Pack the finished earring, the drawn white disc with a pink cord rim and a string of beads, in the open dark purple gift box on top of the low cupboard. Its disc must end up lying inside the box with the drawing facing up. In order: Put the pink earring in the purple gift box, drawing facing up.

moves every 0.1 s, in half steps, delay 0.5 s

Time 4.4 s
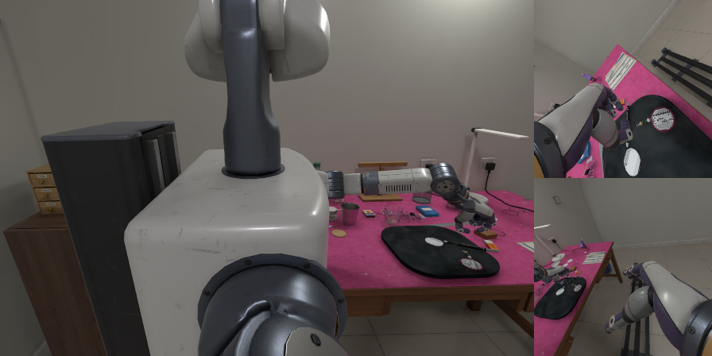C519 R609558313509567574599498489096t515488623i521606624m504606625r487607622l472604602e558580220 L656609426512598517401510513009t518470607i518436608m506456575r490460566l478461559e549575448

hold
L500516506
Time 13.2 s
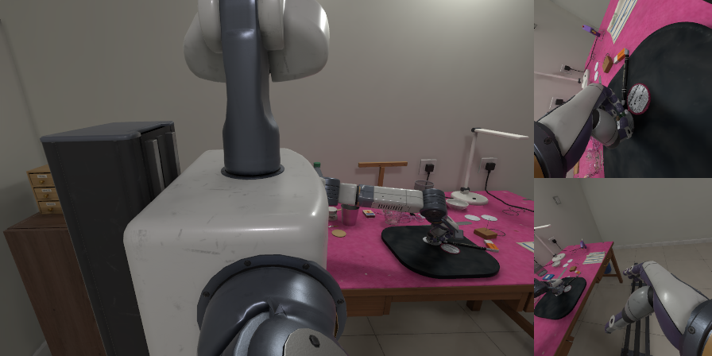C519 R609558313509567574599498489096t515488623i521606624m504606625r487607622l472604602e558580220 L646629448494593537402502479001t517465606i518441607m507457574r490460566l478461560e545580449

Lm500500497r500500497l501500497
Lm500500497r500500497
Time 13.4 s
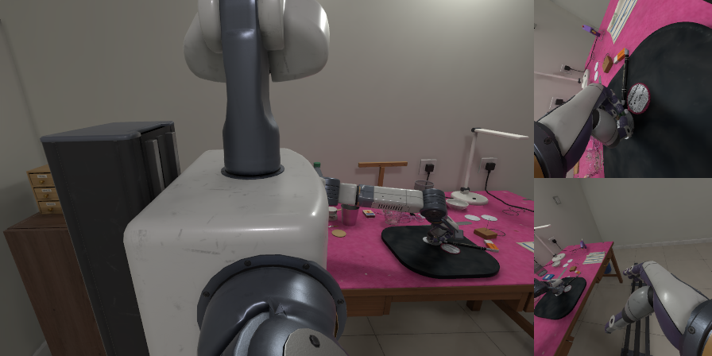C519 R609558313509567574599498489096t515488623i521606624m504606625r487607622l472604602e558580220 L646629448494593537402502479000t517464606i518442607m507457574r490460566l478461560e545580449

Lt500497499m500500497r500500497l500500498
Lt500496499i500503499m500500497r500500497l500500498
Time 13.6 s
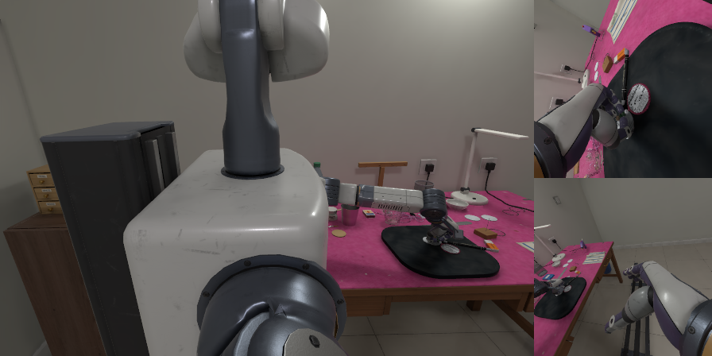C519 R609558313509567574599498489096t515488623i521606624m504606625r487607622l472604602e558580220 L646629448494593537402502479001t517466606i518443607m507457574r490460566l478461559e545580449

Lm500500497l500500498
hold
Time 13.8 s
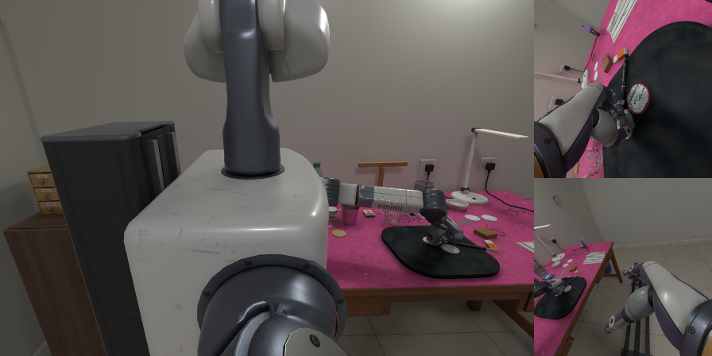C519 R609558313509567574599498489096t515488623i521606624m504606625r487607622l472604602e558580220 L645629448494593537402502479000t518465605i519444606m507457571r490460563l479461557e545580449

L500502500m500499498r499499499l500499499
L500494500
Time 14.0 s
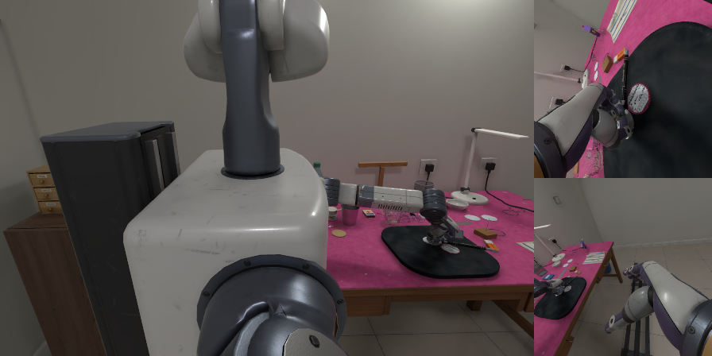C519 R609558313509567574599498489096t515488623i521606624m504606625r487607622l472604602e558580220 L645629448494593537402502479000t518465606i519444607m507457570r490460562l479461556e545580449

L500484500
L501470496503500500500t500498499r500498499
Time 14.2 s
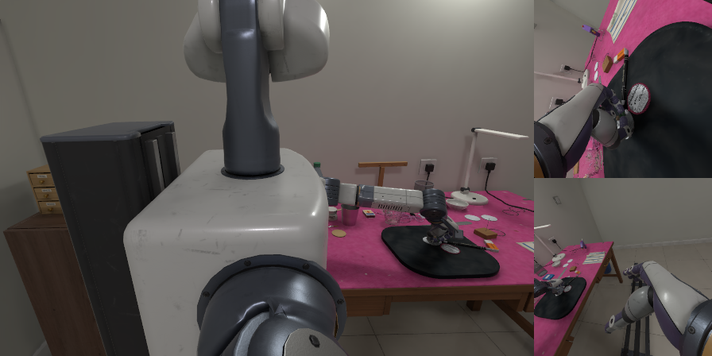C519 R609558313509567574599498489096t515488623i521606624m504606625r487607622l472604602e558580220 L645629448494593537402502479000t518465606i519444607m507456568r490460560l479461555e545580449

L503462489507500501500i500502499m500500501r500498500
L504458482510500501500m500500502r500499501l500500501
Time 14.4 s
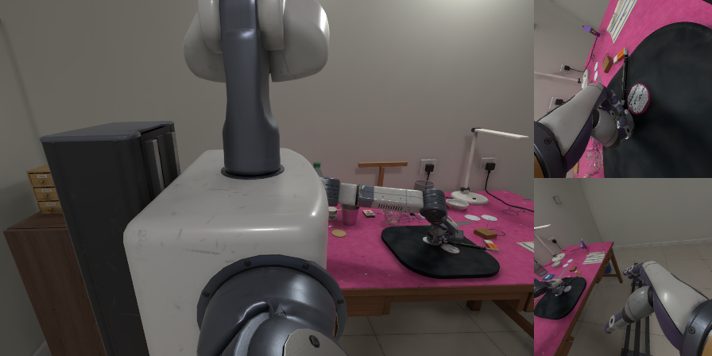C519 R609558313509567574599498489096t515488623i521606624m504606625r487607622l472604602e558580220 L645629448494593537402502479000t518464606i519444607m507456566r491460559l479460553e545580449

L505460477511500503500r500500502
L507464470511500503500m500501502
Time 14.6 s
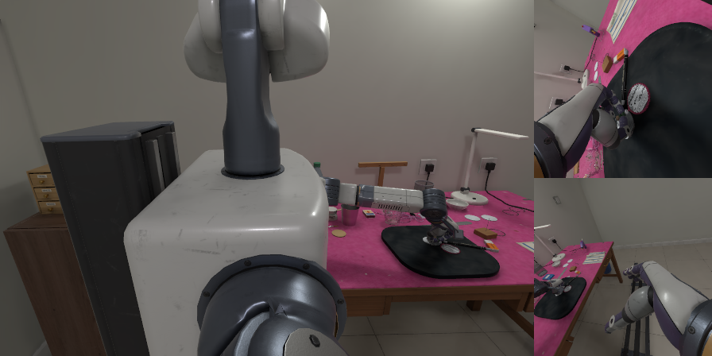C519 R609558313509567574599498489096t515488623i521606624m504606625r487607622l472604602e558580220 L645629448494593537402502479000t518464606i519444607m507456565r490460558l478460553e545580449

L509466465511500503500
L508470460510500504500
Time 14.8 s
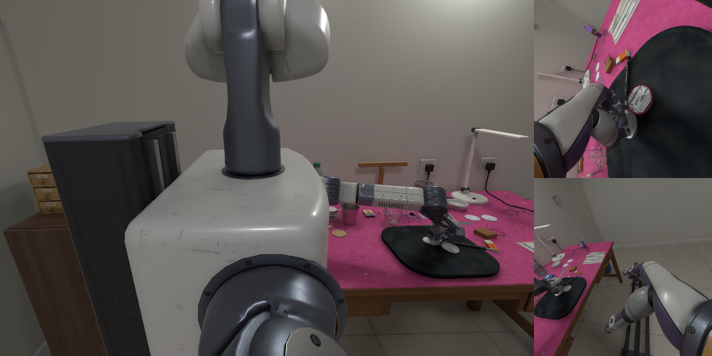C519 R609558313509567574599498489096t515488623i521606624m504606625r487607622l472604602e558580220 L645626448494592538402502479000t518465606i519444607m507455565r490459558l478459553e545579449

L508472463510500504500
L507470467
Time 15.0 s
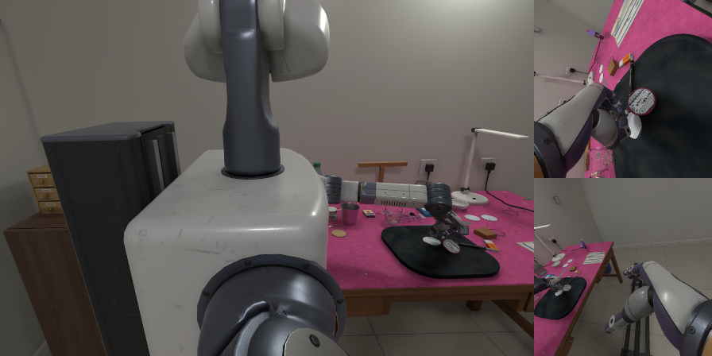C519 R609558313509567574599498489096t515488623i521606624m504606625r487607622l472604602e558580220 L646622446493591541402502479000t517465606i519444607m507456566r490458559l478459553e546578449

L505462477
L501450487503496500500
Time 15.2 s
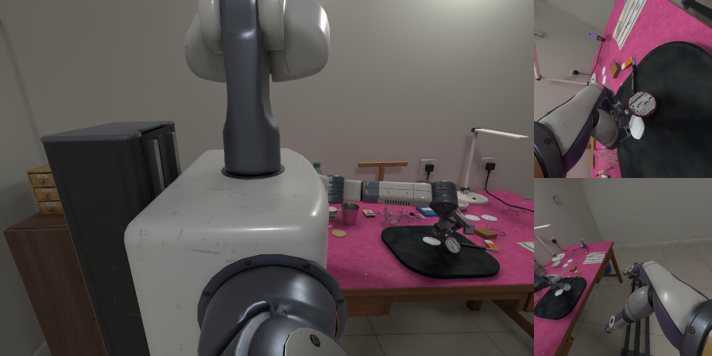C519 R609558313509567574599498489096t515488623i521606624m504606625r487607622l472604602e558580220 L646619444493590544402502479000t517465606i519444607m507456567r490458560l478459554e548577448

L497440500503494500500
L487428513504492501500
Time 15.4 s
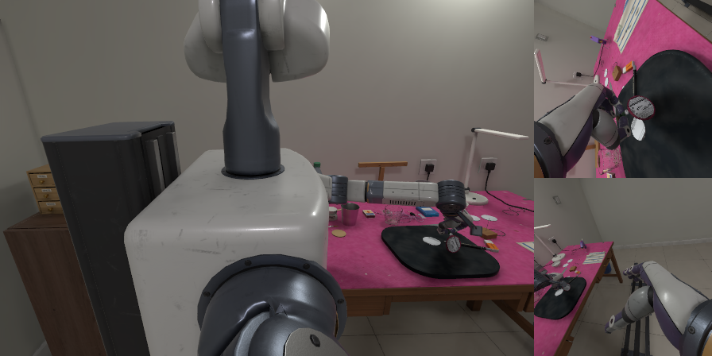C519 R609558313509567574599498489096t515488623i521606624m504606625r487607622l472604602e558580220 L647615440491588547402502479000t517465606i519444607m507457567r490458560l478459554e551577446

L476422524503492503500e496464518
L462424536503490503500
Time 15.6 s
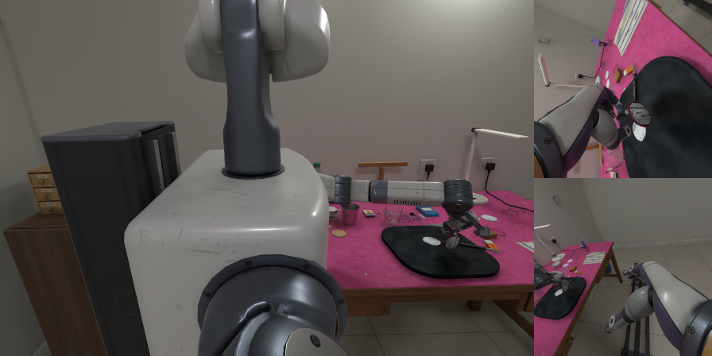C519 R609558313509567574599498489096t515488623i521606624m504606625r487607622l472604602e558580220 L648612437491587549402501479000t517465606i519444607m507457567r490458560l478459554e553577444

L454430544503490503500
L448442553503492503500
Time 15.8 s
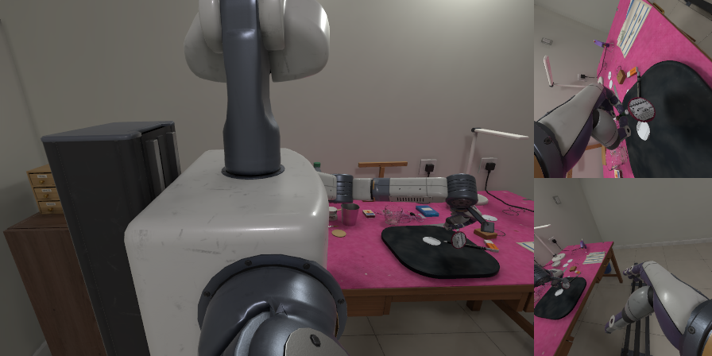C519 R609558313509567574599498489096t515488623i521606624m504606625r487607622l472604602e558580220 L648607436490586550402502478000t517465606i519444607m507457567r490458560l478459554e554576443

L444448557503492503500
L441458560503492503500
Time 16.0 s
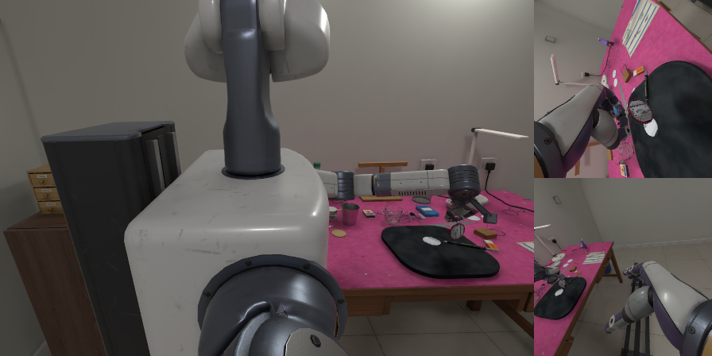C519 R609558313509567574599498489096t515488623i521606624m504606625r487607622l472604602e558580220 L647600437489586551403502476000t517465606i519444607m507457567r490458560l478459554e555573444

L439464560503490503500
L437468562504490501500
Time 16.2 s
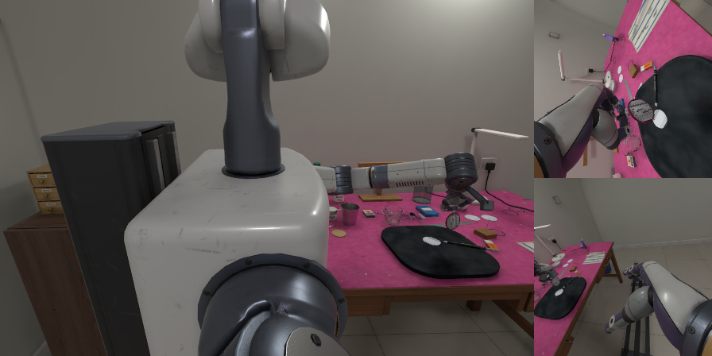C519 R609558313509567574599498489096t515488623i521606624m504606625r487607622l472604602e558580220 L643593441486585551404501472000t517465606i519444607m507457567r490458560l478459554e554570446

L436472563504490501500
L433476566503492503500
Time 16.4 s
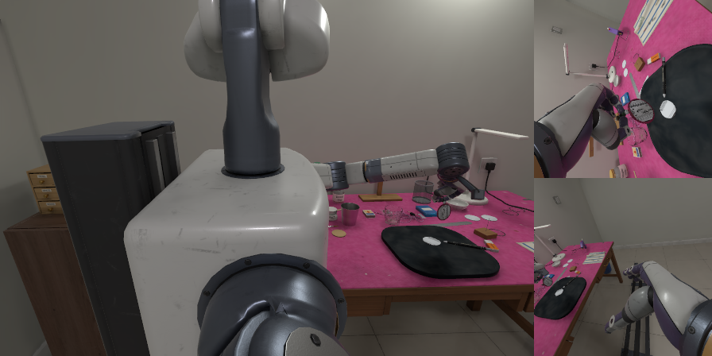C519 R609558313509567574599498489096t515488623i521606624m504606625r487607622l472604602e558580220 L637587446485584551405501470000t517465606i519444607m507457567r490458560l478459554e551567449

L433480566503492503500
L440482562503492503500
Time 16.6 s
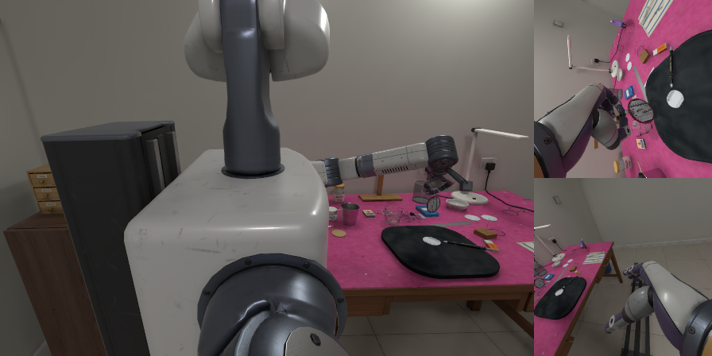C519 R609558313509567574599498489096t515488623i521606624m504606625r487607622l472604602e558580220 L632583452483584552405500467000t517465606i519444607m507457567r490458560l478459554e547565453

L447488554503490503500
L457490544503492503500
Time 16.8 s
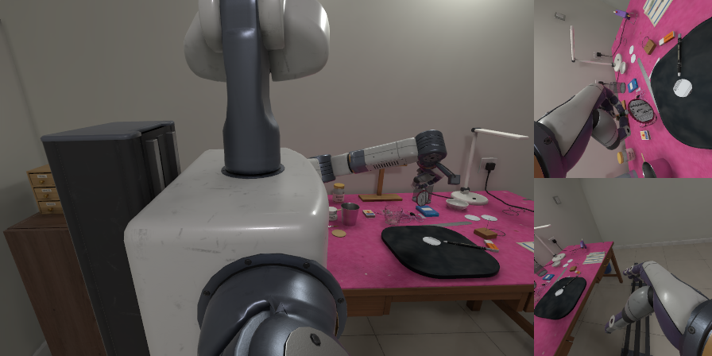C519 R609558313509567574599498489096t515488623i521606624m504606625r487607622l472604602e558580220 L626580458481583552407501464000t517465606i519444607m507457567r490458560l478459554e542563457

L462492536501494501500
L476496522501496501500
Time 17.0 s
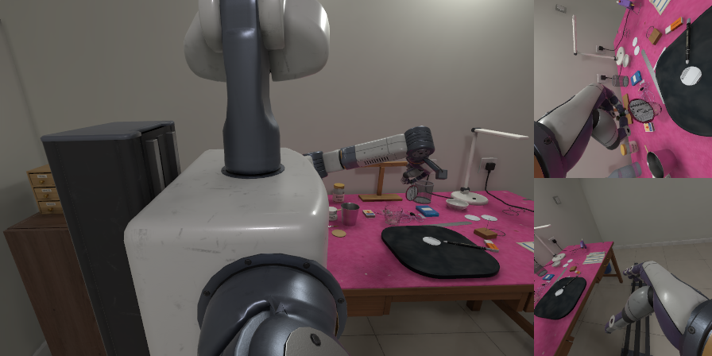C519 R609558313509567574599498489096t515488623i521606624m504606625r487607622l472604602e558580220 L619578464479582552408500462000t517465606i519444607m507457567r490458560l478459554e536561461

hold
hold
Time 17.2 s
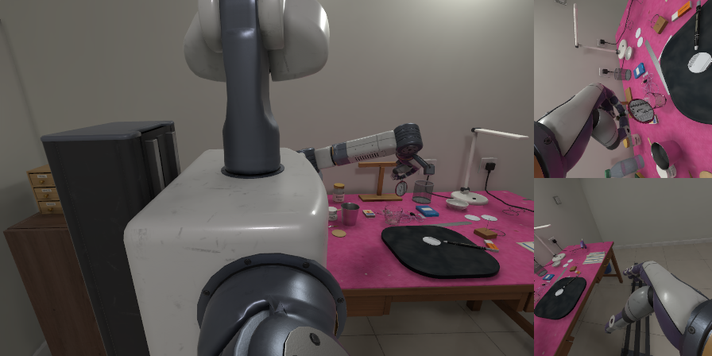C519 R609558313509567574599498489096t515488623i521606624m504606625r487607622l472604602e558580220 L613577470477582553409500459000t517465606i519444607m507457567r490458560l478459554e529559464

hold
hold
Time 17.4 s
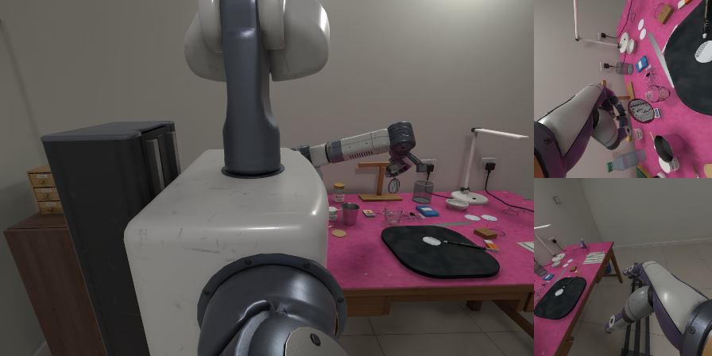C519 R609558313509567574599498489096t515488623i521606624m504606625r487607622l472604602e558580220 L609576474475581553410500457000t517465606i519444607m507457567r490458560l478459554e525557465

L499500501 B498500502
B491500509
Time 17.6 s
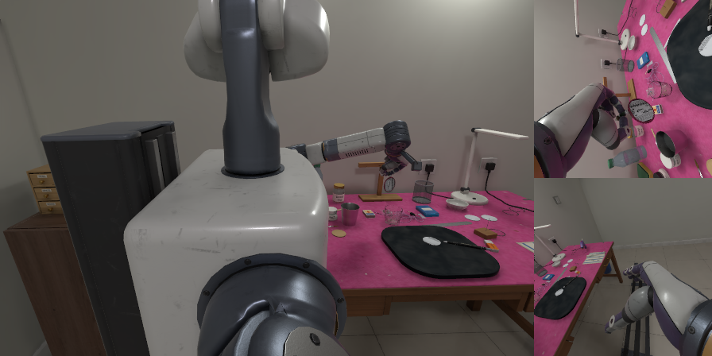C519 R609558313509567574599498489096t515488623i521606624m504606625r487607622l472604602e558580220 L607575476474581553410500456000t517465606i519444607m507457567r490458560l478459554e522556467

B480500520
L496498501t500499500l501500501 B469500531
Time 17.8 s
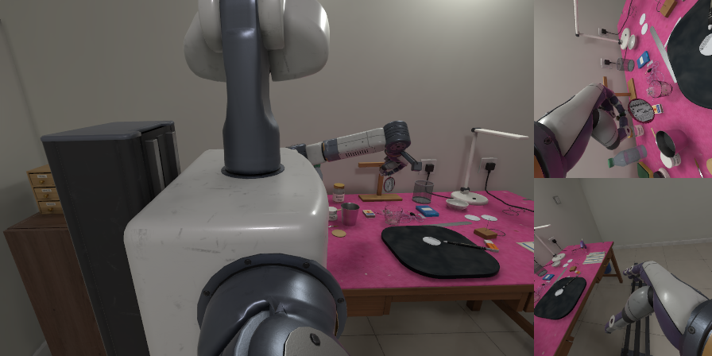C519 R609558313509567574599498489096t515488623i521606624m504606625r487607622l472604602e558580220 L607575476474581553410500456000t517465606i519444607m507457567r490458560l478459554e522556467

B458501542
B449502551
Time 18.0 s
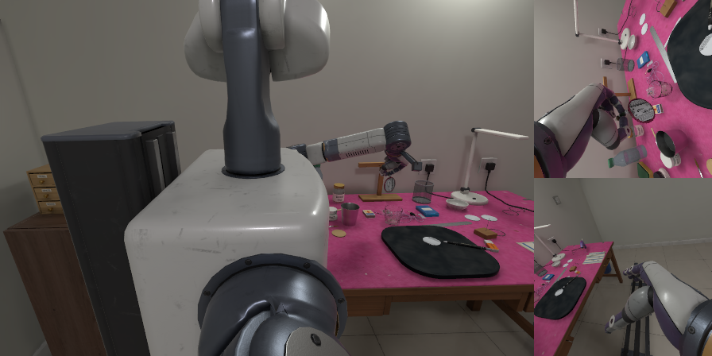C519 R609558313509567574599498489096t515488623i521606624m504606625r487607622l472604602e558580220 L607575476473581553410500456000t517465606i519444607m507457567r490458560l478459554e522556467

B441504558
B437508562
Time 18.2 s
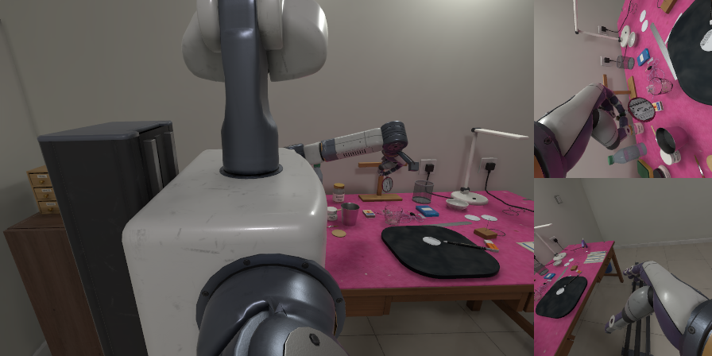C519 R608558315508567574600499491096t515488623i521606624m504606625r487607622l472604602e557580220 L603576478472580553411499454000t517465606i519444607m507457567r490458560l478459554e519556467

B433511566
B433514567
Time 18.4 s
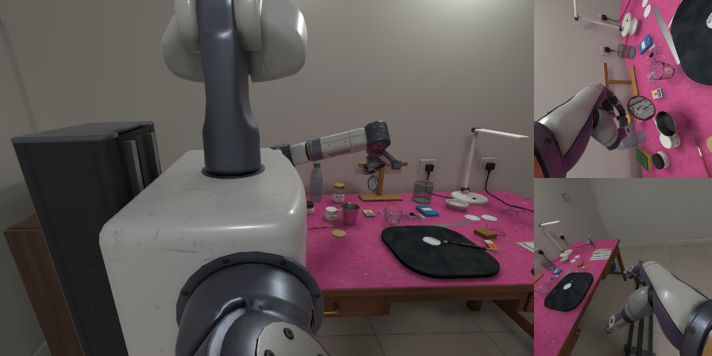C519 R601558321504567574600499496096t515488623i521606624m504606625r487607622l472604602e556580224 L588576484470581551414499450000t517465606i519444607m507457567r490458560l479460554e508556468

B434517567
B439519563
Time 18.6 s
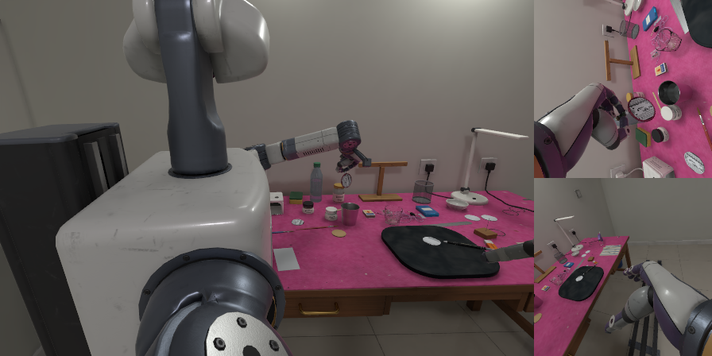C519 R590558331498567574600499504096t515488623i521606624m504606625r487607622l472604602e553580230 L564576493466581549418500443000t517465606i519444607m507457567r490458560l479459555e487556470

B446520558
B453520551
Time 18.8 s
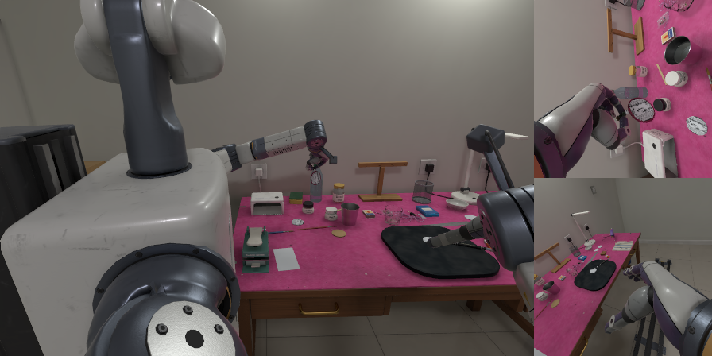C519 R575558343491567574599499513096t515488623i521606624m504606625r487607622l472604602e548580238 L535575501462581545423500436000t517465606i519444607m507457567r490458560l479459555e461556472

B462518543
B470516534
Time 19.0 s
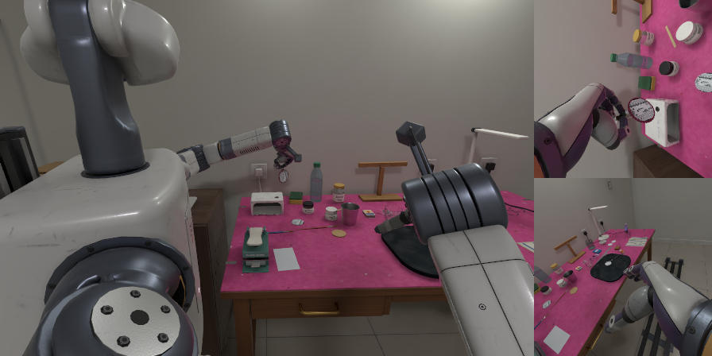C519 R558558355484567573597498523096t515488623i521606624m504606625r487607622l472604602e542580248 L502575509458581541430500429000t517465606i519444607m507457567r490458560l479459555e432556472

B481511523
B491505511
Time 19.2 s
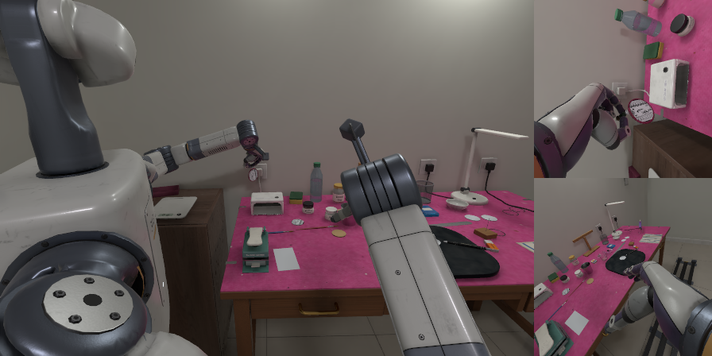C519 R541557366478567571595498532096t515488623i521606624m504606625r487607622l472604602e535580258 L471575514454581537437500422000t517465606i519444607m507457567r490458560l479459555e405556470

hold
hold
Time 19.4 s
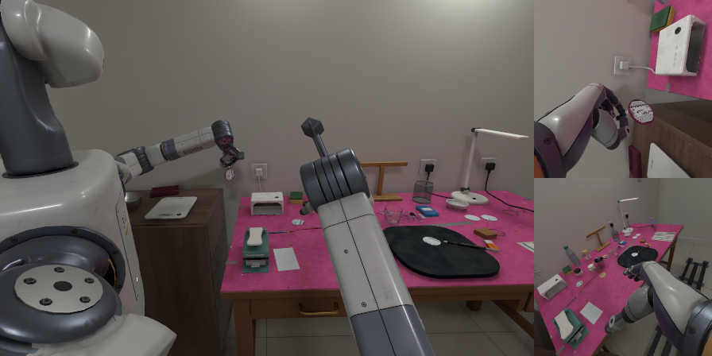C519 R528558375473567569592498538096t515488623i521606624m504606625r487607622l472604602e530580266 L448575517452581534443500418000t517465606i519444607m507457567r490458560l479459555e383556468

hold
hold
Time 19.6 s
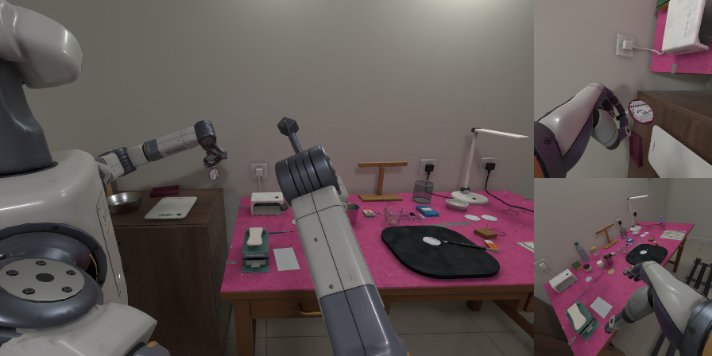C519 R519557380470567568591498542096t515488623i521606624m504606625r487607622l472604602e525580273 L432575519450581531446500416000t517465606i519444607m507457567r490458560l479459555e367556466

hold
hold
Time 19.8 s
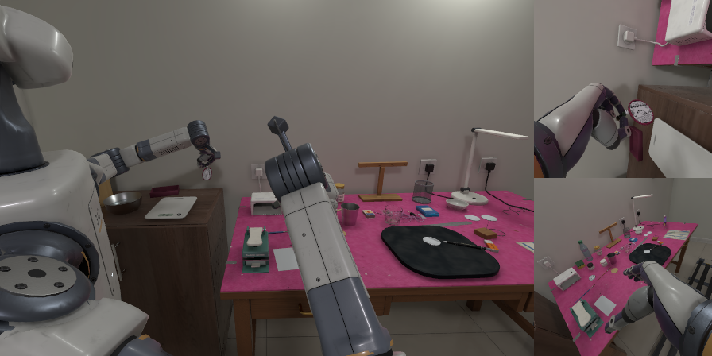C519 R517557382469567567590498543096t515488623i521606624m504606625r487607622l472604602e523580275 L428575519450581531447500415000t517465606i519444607m507457567r490458560l479459555e362556466

hold
hold
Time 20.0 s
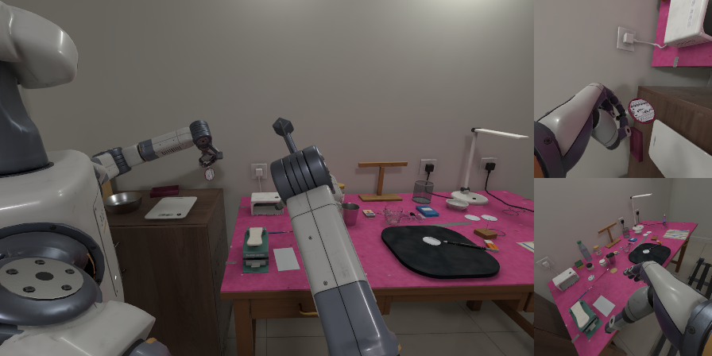C519 R519558381469567568590499543096t515488623i521606624m504606625r487607622l472604602e523580275 L430575519449581531447500415000t517465606i519444607m507457567r490458560l479459555e362556466

hold
L475500517503492500500
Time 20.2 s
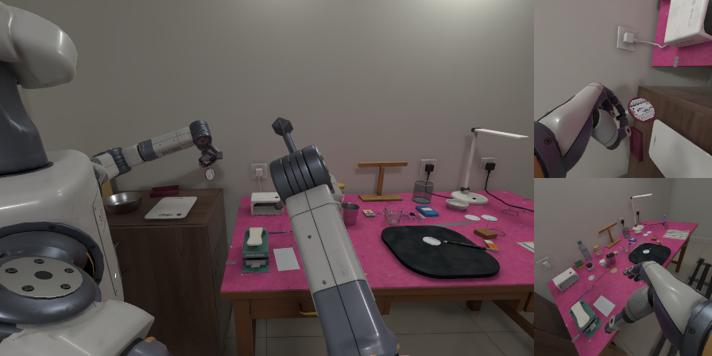C519 R518558382469567567590498543096t515488623i521606624m504606625r487607622l472604602e524580275 L429575519450581531447500415000t517465606i519444607m507457567r490458560l479459555e363556466

L451500533503482500500
L424502549504476499500
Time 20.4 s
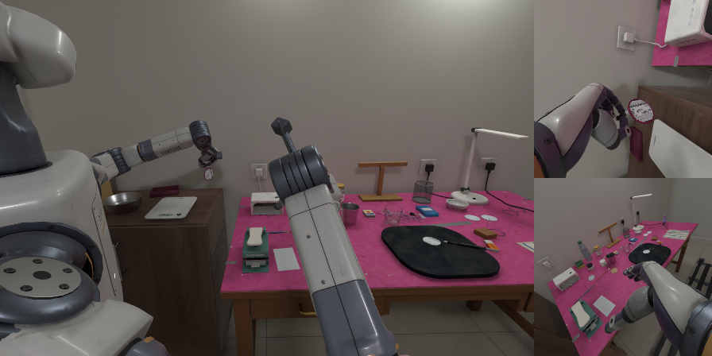C519 R518558381469567567590498543096t515488623i521606624m504606625r487607622l472604602e523580275 L429575519450581531447500415000t517465606i519444607m507457567r490458560l479459555e362556466

L412506556504476499500
L406508562506478500500
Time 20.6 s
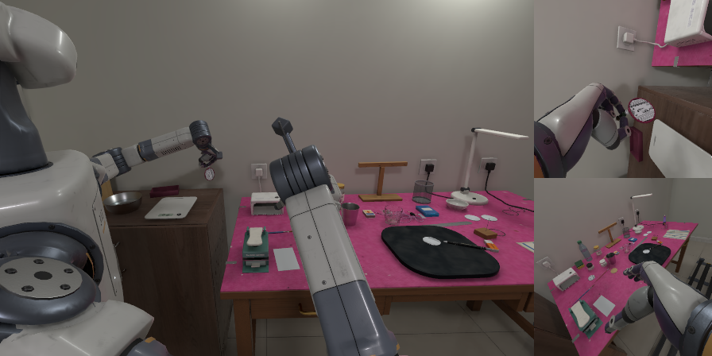C519 R518558381469567567590498543096t515488623i521606624m504606625r487607622l472604602e523580275 L429575519450581531447500415000t517465606i519444607m507457567r490458560l479459555e362556466

L406508562506478500500
L407510561506478500500
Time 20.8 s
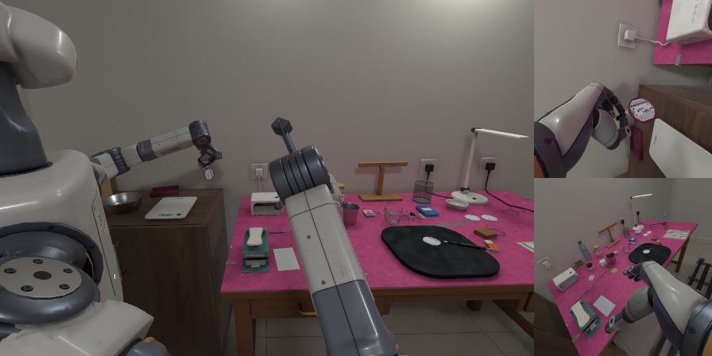C519 R518558381469567567590498543096t515488623i521606624m504606625r487607622l472604602e523580275 L427575521449580530450500413000t517465606i519444607m507457567r490458560l479459555e362555466

L407514561506476500500
L407518561506476500500
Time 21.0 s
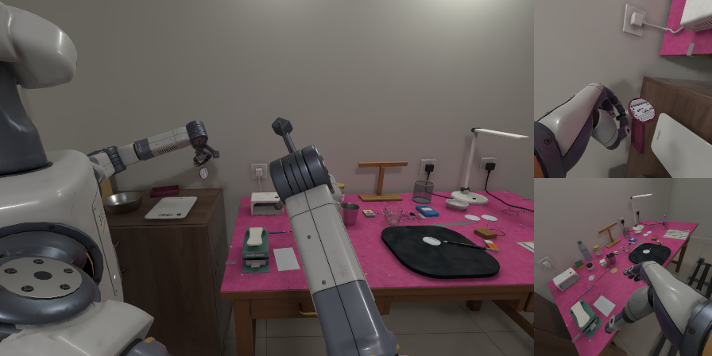C519 R518558381469567568590498543096t515488623i521606624m504606625r487607622l472604602e523580275 L421576524447580527456501410000t517465606i519444607m507457567r490458560l479459555e359554465

L407524561507476498500
L409528559507478498500
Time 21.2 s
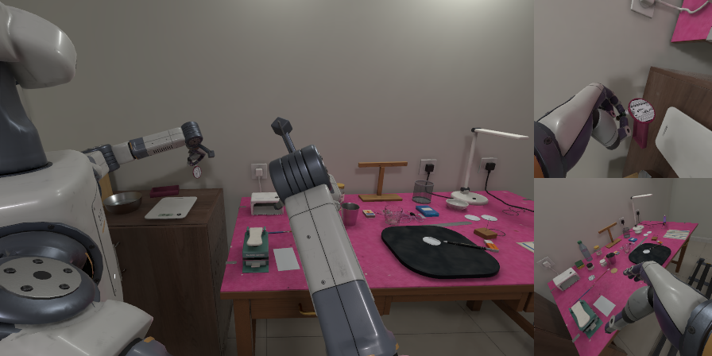C519 R518558381469567568590498543096t515488623i521606624m504606625r487607622l472604602e523580275 L412576530445580524463503407000t517465606i519444607m507457567r490458560l479459555e355552463

L410534558506478500500t501497499
L413540558506478500500i501503499
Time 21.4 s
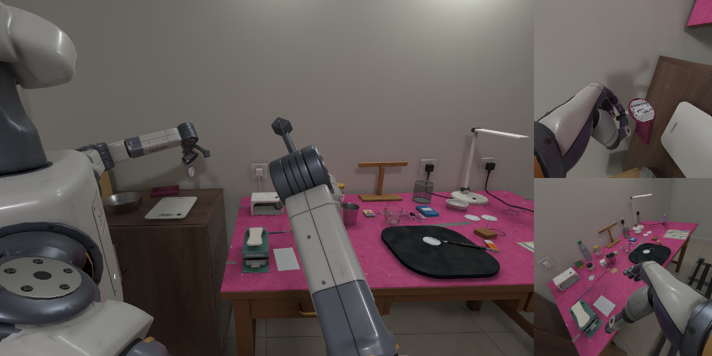C519 R518558381469567568590498543096t515488623i521606624m504606625r487607622l472604602e523580275 L403577536444580522470504405000t517465606i519444607m507457567r490458560l479459555e351550462

L419546555506478500500m500499499r500500499l500500499
L431548548506478500500
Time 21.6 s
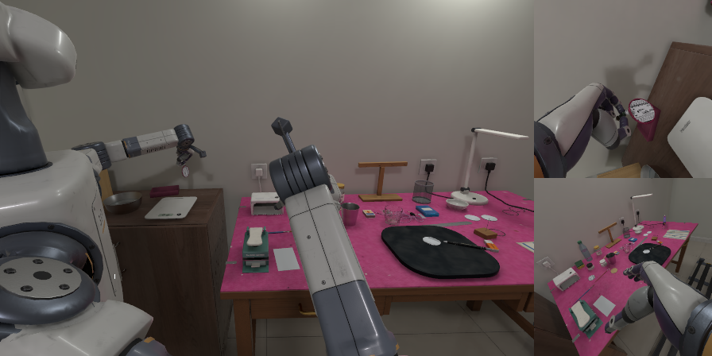C519 R518558381469567568590498543096t515488623i521606624m504606625r487607622l472604602e523580275 L392579543442579517479506402000t517465606i519444607m507457567r490458560l479459555e349549461

L445544536506478500500i500504498
L464536526506480500500t500497498m500500499r500500499l500500499
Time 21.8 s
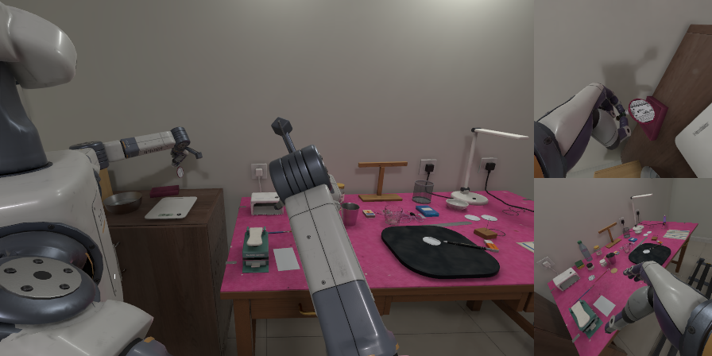C519 R518558381469567568590498543096t515488623i521606624m504606625r487607622l472604602e523580275 L384582548441579515487508401000t517465606i519444607m507457567r490458560l479459555e348548461

L478524517506484500500
L490512507
